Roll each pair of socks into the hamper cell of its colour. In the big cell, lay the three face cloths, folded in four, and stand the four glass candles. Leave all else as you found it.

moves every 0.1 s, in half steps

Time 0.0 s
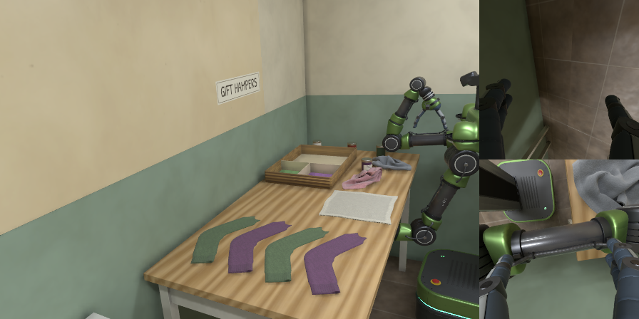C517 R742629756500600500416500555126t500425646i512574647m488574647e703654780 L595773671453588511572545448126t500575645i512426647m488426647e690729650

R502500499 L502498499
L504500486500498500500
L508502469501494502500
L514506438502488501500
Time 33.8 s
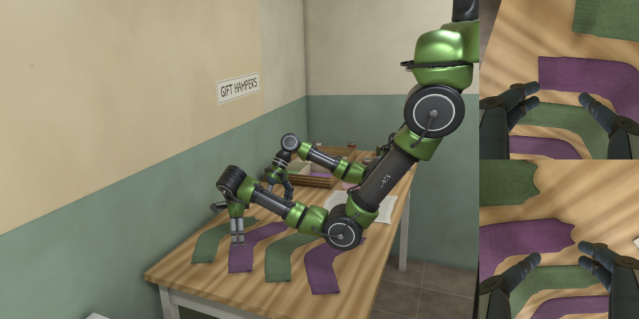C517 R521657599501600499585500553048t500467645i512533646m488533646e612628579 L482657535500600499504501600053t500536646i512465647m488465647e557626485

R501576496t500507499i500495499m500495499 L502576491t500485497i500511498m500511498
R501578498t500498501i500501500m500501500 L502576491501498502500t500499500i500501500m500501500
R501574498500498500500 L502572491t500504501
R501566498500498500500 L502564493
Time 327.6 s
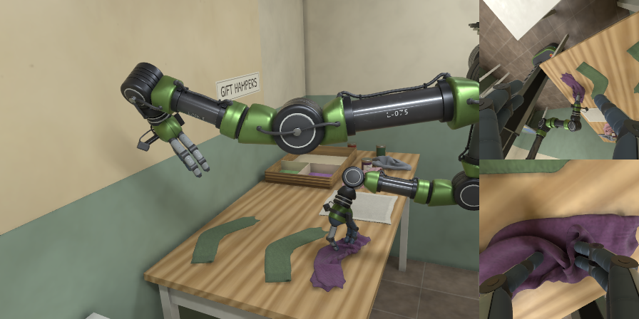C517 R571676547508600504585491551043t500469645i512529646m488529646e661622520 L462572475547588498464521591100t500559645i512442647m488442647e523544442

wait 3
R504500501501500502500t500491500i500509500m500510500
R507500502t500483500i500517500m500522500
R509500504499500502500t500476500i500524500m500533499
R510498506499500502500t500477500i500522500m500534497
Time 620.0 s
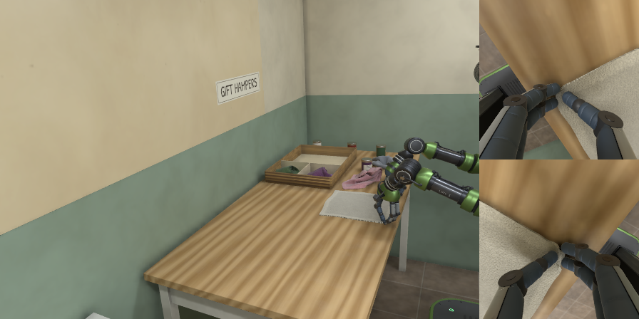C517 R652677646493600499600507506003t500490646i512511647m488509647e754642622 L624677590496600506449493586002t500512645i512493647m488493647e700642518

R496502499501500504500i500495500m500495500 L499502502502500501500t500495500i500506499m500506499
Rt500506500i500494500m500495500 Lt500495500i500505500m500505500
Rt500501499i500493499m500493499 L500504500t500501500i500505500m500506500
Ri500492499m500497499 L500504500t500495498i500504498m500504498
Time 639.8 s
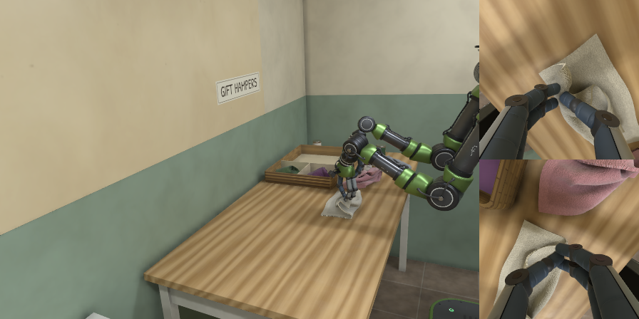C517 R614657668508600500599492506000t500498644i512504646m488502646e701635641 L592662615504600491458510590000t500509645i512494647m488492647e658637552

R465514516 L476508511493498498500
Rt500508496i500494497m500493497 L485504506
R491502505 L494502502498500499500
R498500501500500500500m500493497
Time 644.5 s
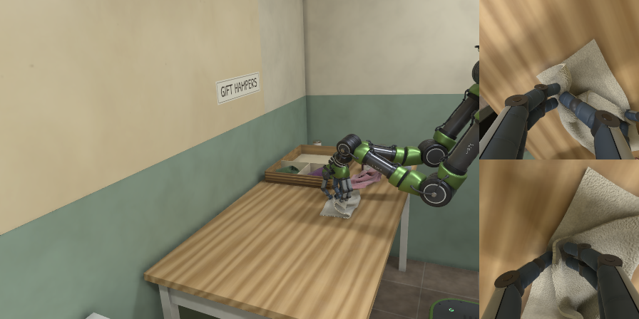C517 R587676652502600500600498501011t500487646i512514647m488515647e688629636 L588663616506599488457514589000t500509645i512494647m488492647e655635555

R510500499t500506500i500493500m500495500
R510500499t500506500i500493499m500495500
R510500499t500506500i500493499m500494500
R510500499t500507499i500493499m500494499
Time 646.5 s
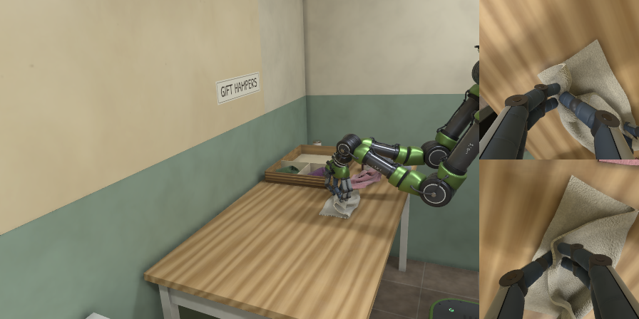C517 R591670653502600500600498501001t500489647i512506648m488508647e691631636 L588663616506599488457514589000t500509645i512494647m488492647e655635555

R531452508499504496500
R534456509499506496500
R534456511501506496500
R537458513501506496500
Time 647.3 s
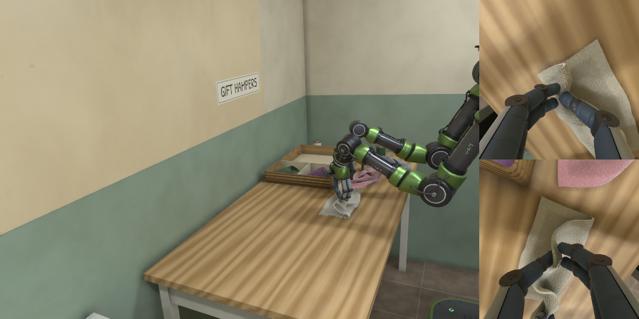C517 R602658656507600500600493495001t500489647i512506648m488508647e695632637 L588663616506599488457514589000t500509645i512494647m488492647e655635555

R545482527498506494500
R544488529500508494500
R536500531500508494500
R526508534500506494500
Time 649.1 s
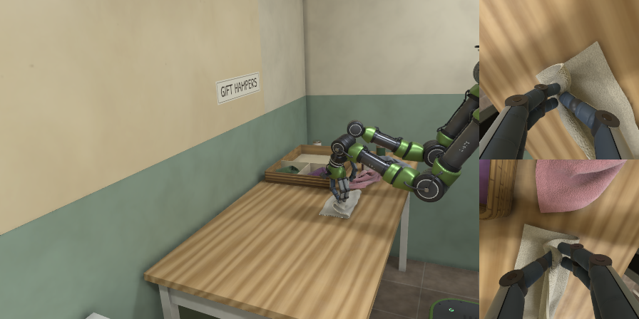C517 R608662667519598498597481488000t500490646i512506648m488508647e693631641 L586665618511597478457525587000t500509645i512494647m488492647e650631560

R481530514498502486500 L480516510476498488500
R482530511500502485500 L482518509476498488500
R484530511500500485500 L482522509475498486500
R486532508500500485500 L482524509473498487500
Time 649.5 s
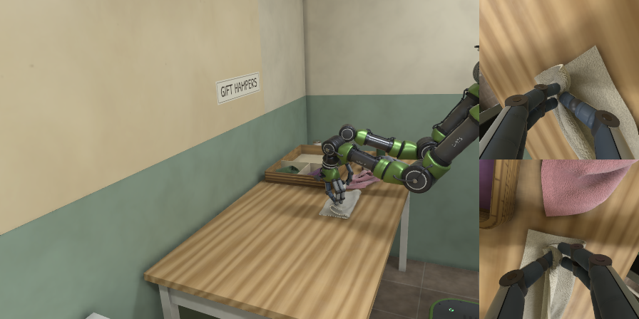C517 R605667669527596496595473487000t500490646i512507648m488508647e687627643 L583668619518592465459539582000t500509645i512494647m488492647e644625567

R486534510498500486500 L482524509473498487500
R488534508498500486500 L484524509476498488500
R490528507499500488500 L485520506478498489500
R493522506499500490500 L488516503483500492500
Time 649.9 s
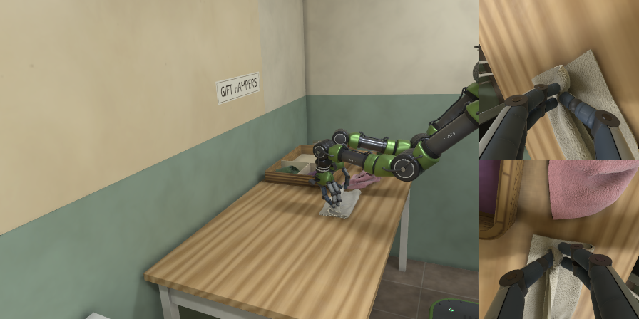C517 R603672670535594495593465488000t500490646i512507648m488508647e682623644 L580672621525585453461553575000t500509645i512493647m488492647e637616575

R499514502 L494510500
hold
L501502498498500501500t500484493
L501500496
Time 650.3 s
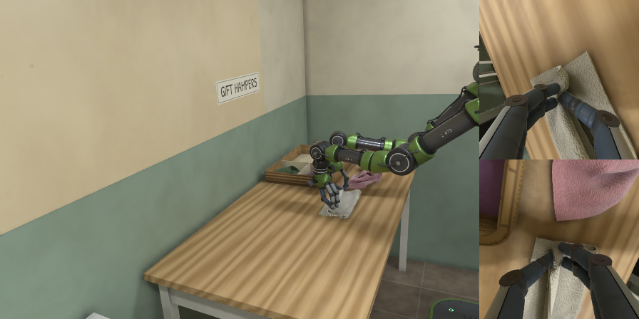C517 R602674670537593495592463488000t500490646i512507648m488508647e680622645 L580673622527582450462557573000t500508645i512493647m488492647e635613578

R502500501
hold
Ri500484492 Lt500485493i500513494m500514494
Rt500508495i500494495m500495496 Lt500496497i500502497m500503497
Rt500490499i500512498m500512499 L501500496t500517501i500481500m500483500
Rt500477500i500524499m500523500 Lt500528502i500469500m500469500
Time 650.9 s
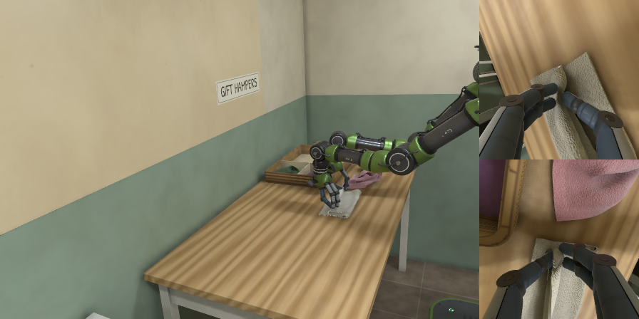C517 R602674671537593495592463488008t500487644i512511646m488513646e680622645 L579673621526582449462557573014t500516645i512485647m488484647e635613578

Rt500474501i500525500m500523500 Lt500530501m500470500
Rt500478500m500517500 Lt500522500i500479499m500480499
Rt500483500m500507500 Lt500515499i500490499m500491499
Rt500487500 Lt500514500
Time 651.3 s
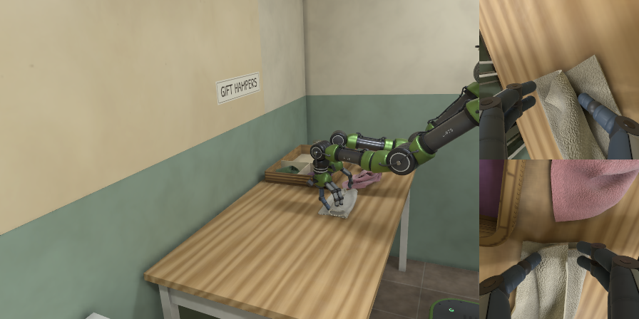C517 R602674671537593495592463488051t500465645i512533647m488533647e680622645 L580672621526582450462557573060t500536645i512460647m488459646e635613577

Rt500490500 Lt500513500
Lt500513500
Rt500494501 Lt500514500
Lt500515500
Rt500495502 Lt500515500
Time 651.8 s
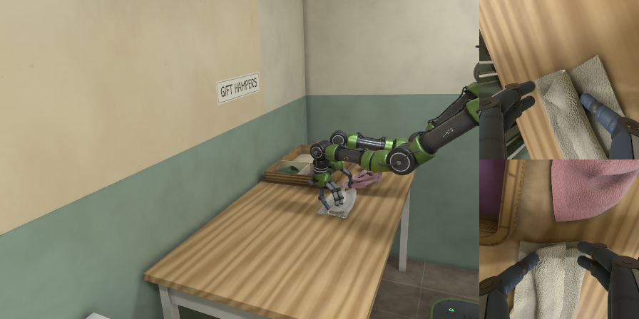C517 R602673671536593495592463488053t500463645i512533647m488533647e680622645 L579672621526583450462556573064t500540645i512459647m488459646e635613577

Rt500496502 Lt500515500
Lt500516500
Rt500497501
Lt500516500
R501506498500500500500t500497501 L502506499t500517500
R501504498 L502506499500500500500
R499504498501500502500t500498501 L501504502
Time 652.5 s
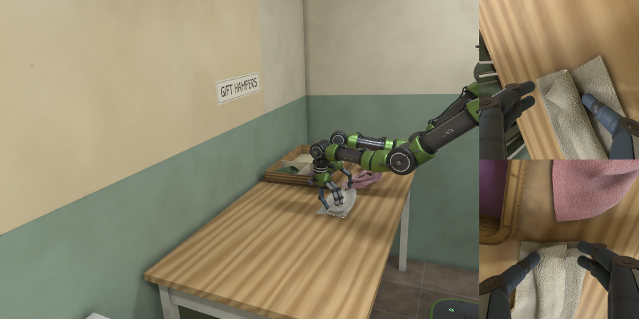C517 R602673671535593496593464488052t500464646i512533647m488533647e681622645 L579672621526583450461556573066t500542645i512459647m488459646e635613577

L502504501502500499500t500516500
R499502498501500502500 L502504501502500501500t500516500
R499500498501500502500 L502504499t500515500
R499500498499500504500t500497500 L502504499502500501500
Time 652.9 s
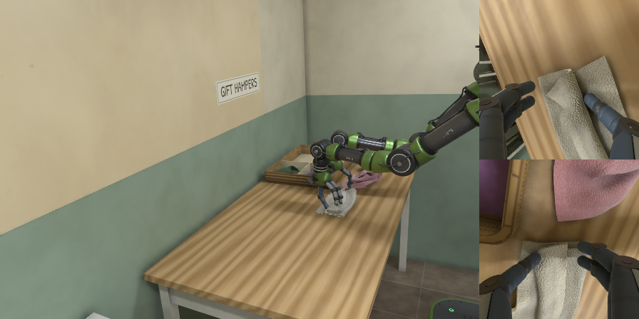C517 R602673671534594496593466487051t500465646i512533647m488533647e681622645 L579671622525584452461555574069t500545646i512459647m488459646e635613577

L502502499t500513500
R498500499499500504500 L500502500502500499500t500511500
R498498499t500498500 L501502502502500499500
R499498498501500504500 L501502502502500501500t500508499
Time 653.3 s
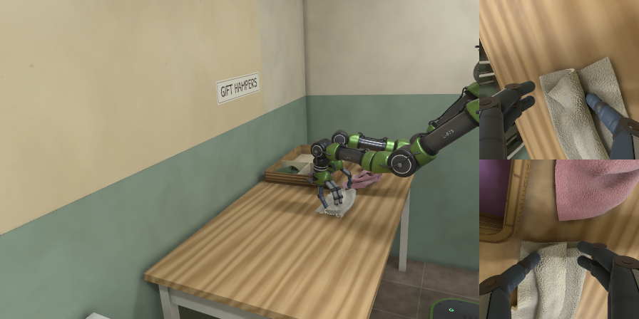C517 R601673671532595496594468487052t500464646i512533647m488533647e682623645 L579671622524585453461553575072t500548646i512459647m488459646e636614576

R500498500501500504500t500499500 L502502501502500501500t500507499
R500498500501500504500 L502500499502500501500t500505499
R500496500501500504500 L502498499502500501500t500504499
R499496498501500504500t500500499 L502498499502500501500t500501500
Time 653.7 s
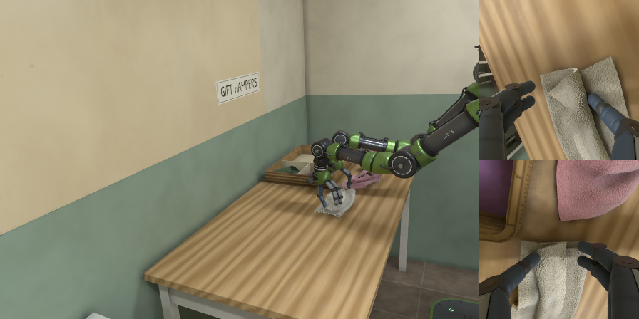C517 R601673671530595496594470487052t500464646i512533647m488533647e683624644 L579671623524586454460551576074t500550646i512459647m488459646e636615576

R499496498501500504500 L502498499502500501500t500499500
R499498498501500504500t500501500 L502496499502500501500t500498500
R500498500499500504500 L500496500502500501500t500497500
R500498500 L500494500504500501500t500496500
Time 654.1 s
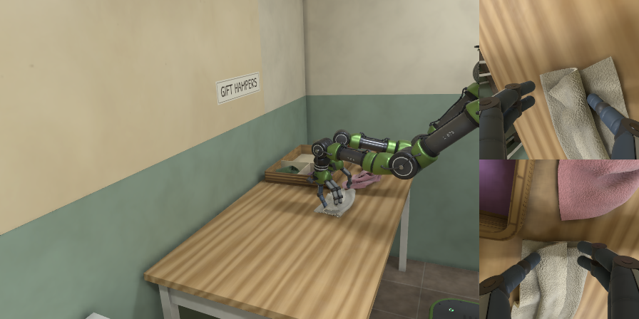C517 R600673671528596496595472487051t500465645i512533647m488533647e684625644 L579670623523587456460550577073t500548646i512459647m488459646e637616575

Lt500495500
L501494502504500501500t500496500
L502494501503500503500t500497500
L502496501503500503500
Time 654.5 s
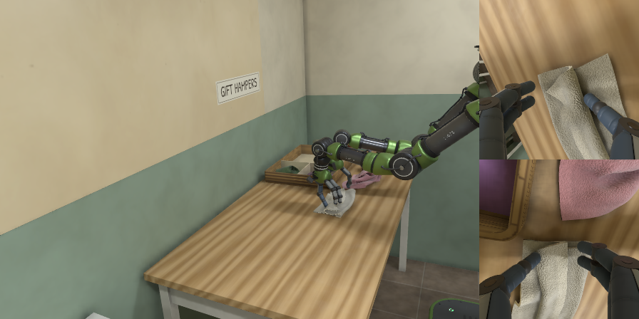C517 R600673671527596496595472487051t500465645i512533647m488533647e684625644 L578670623522588457459548578068t500544646i512459647m488459646e637616575

L502496499
L502496499502500501500
hold
hold
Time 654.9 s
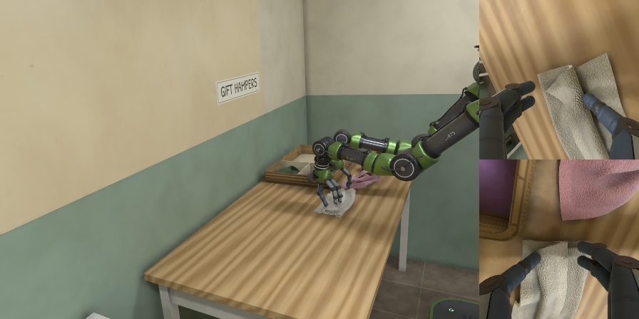C517 R600673671527596496595472487051t500465645i512533647m488533647e684625644 L578669623522588458459547578067t500543646i512459647m488459646e638617574

hold
R502492499t500503500i500497500m500498500 L500492500t500496500i500504500m500504500
R502486499t500504499m500497499 L500486500t500489500i500511500m500511500
R502476499501500502500t500502500m500498500 L500476500507500504500t500496500i500504500m500504500
R501470498501500504500t500504499i500496499m500496499 L501468498514500506500t500498500i500502500m500502500
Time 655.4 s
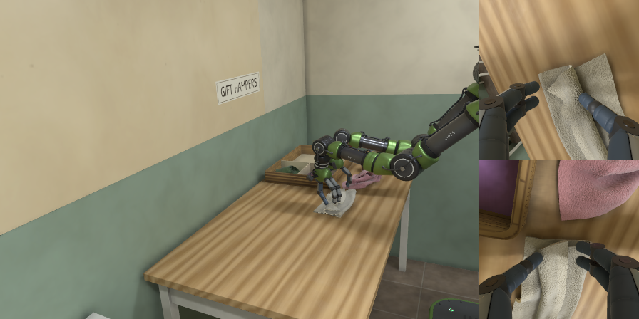C517 R600671671527596496595473487045t500468645i512531647m488531646e684625644 L578668624521589459459546579054t500536646i512465647m488465646e637617574

R503466497503500510500t500500501i500499500m500499500 L503464495522500511500t500498500i500502500m500501500
R505464496502500516500 L506464492527500515500t500491498i500507499m500507499
R509468495503498520500i500501500m500501500 L512474490530500517500t500497500i500503500m500503500
R510472493502498522500 L518486489532500518500t500496500i500504500m500503500
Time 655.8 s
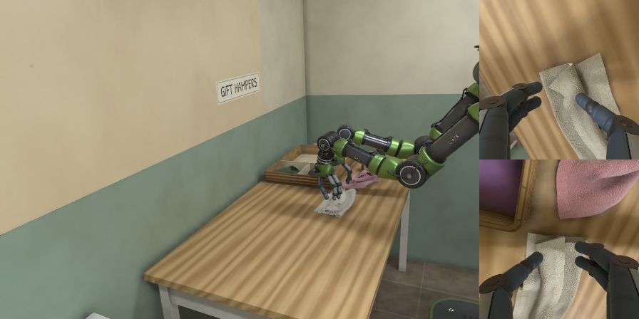C517 R601666671520598497597480487044t500468646i512530647m488530646e687627643 L578663623515595472456532584045t500531645i512469646m488469646e642623568

R514480490503496524500 L521494486532500516500t500491499i500508499m500507499
R514488490503496526500 L521498486532500516500t500498500i500502500m500502500
R516494489504496528500 L523500485532500516500t500503500i500498500m500499500
R516496489502496529500 L523500485532500518500t500505501m500497501
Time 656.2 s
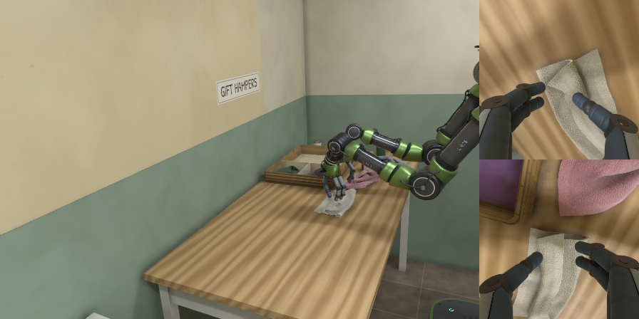C517 R602664669506600500599494489045t500468646i512530646m488530646e695632641 L581662622506599489454512588040t500529645i512472646m488471646e650631560

R515496487502496529500 L523502485532500518500
R515496487502496529500 L523502485532500518500
R514496490503496524500 L519502486527500515500
R510496491501496518500 L516500489522500511500
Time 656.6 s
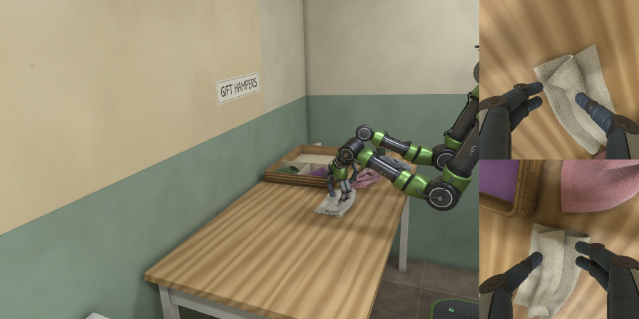C517 R604663668491600501599509491045t500468646i512530646m488530646e704636639 L584663620496600506454493588045t500531646i512470646m488469647e659637550

R507498494501498512500 L510500493514500506500
L505500496
hold
hold
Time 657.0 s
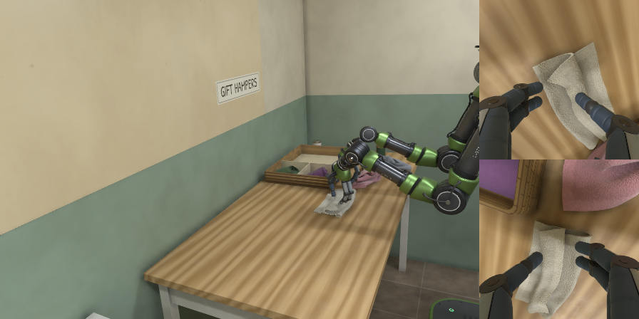C517 R604663667486599501599514492045t500468646i512530646m488530646e707638638 L585663619493599513454486588045t500531646i512470646m488469647e662639547

hold
R507502494t500502499 L506502498500498500500t500495500i500505500m500505500
R512506490500502500500t500507499i500496500m500497500 L510506499500494500500
R518510483t500504499i500497500 L516512500501488502500t500495500m500505500
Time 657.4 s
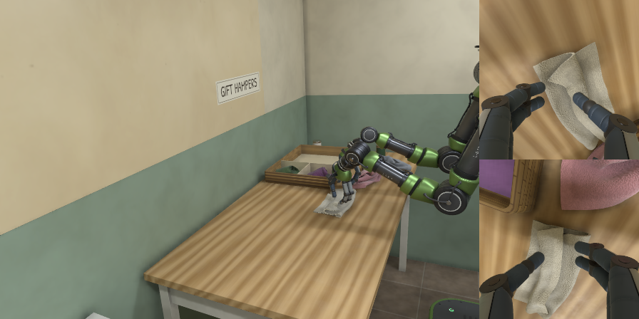C517 R605664666486599501599514492040t500472645i512529646m488529646e708638637 L586664619493599512452486587037t500527646i512473646m488473647e663639547

R523514477500504500500t500504499i500497500 L523518500502484501500t500498500i500501500m500501500
R526518474500506500500t500509498i500492499m500492499 L525520499502482501500t500493498i500504499m500505499
R528520473500506500500t500501500i500499500m500499500 L527522501502482501500t500498500i500501500m500502500
R528520473500506500500t500505499i500496499m500496499 L527522501502480501500t500495498i500504499m500505499
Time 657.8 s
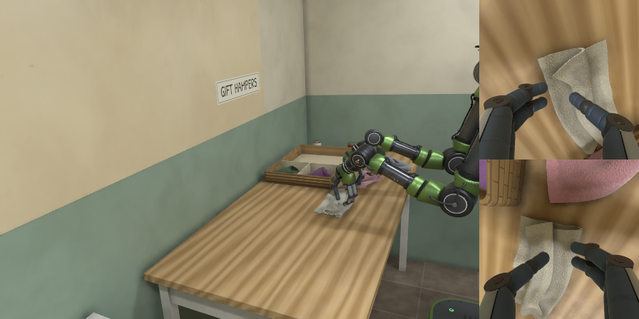C517 R609667662486599502598514489030t500477644i512524646m488524646e712640635 L590667619491599513444485582030t500523645i512476646m488476646e667640545

R527520472500506500500t500495502i500502501m500502501 L527524499501480502500t500502501i500500501m500500501
R526522474 L521526500501484502500i500500501
R523524479500504500500t500496501 L515530500
R513530486i500501500 L508532500500494500500
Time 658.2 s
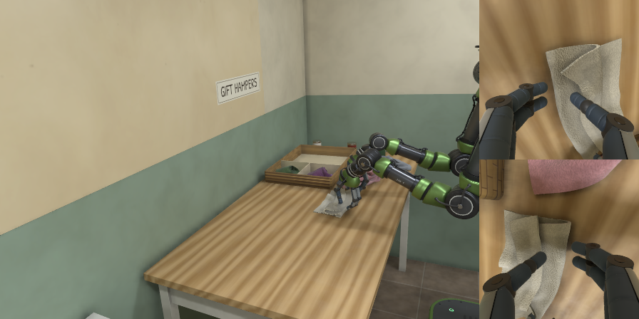C517 R613670659486599502598514486035t500474646i512525647m488526647e718641633 L593671619490599512438484577031t500524645i512476647m488476647e671641543

R506536492500502500500 L502532501
R501534498 L500528500
R499526498 L500522500
R502516499 L500514500
